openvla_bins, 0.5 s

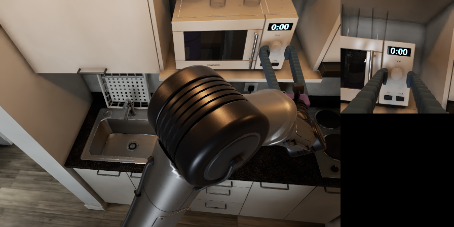R 410 -233 877, 15 -73 67, 99 6 -16, 62. Camera 1273, -10 -63 -77

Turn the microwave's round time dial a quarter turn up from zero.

130 114 140 137 124 123 83
